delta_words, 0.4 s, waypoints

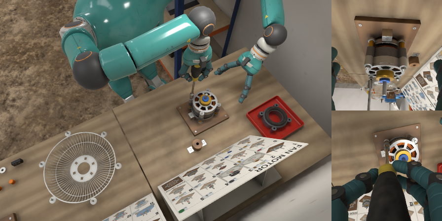R 78 676 487, 1 100 0, 94 0 34, 15, tips 0 -17 145, 12 15 145, -12 16 146. L 227 797 531, -50 82 -28, 49 -1 -87, 126, tips 0 75 146, 12 -74 147, -12 -74 147. Base. Camera 930, -2 88 47, 100 3 0

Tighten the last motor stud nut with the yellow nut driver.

R right 4 up 1 away 4 ccw 56 close 14t500521490i500482492m500482492 L up 1 tipaway 0t500501500i500501500m500501500 B500500500
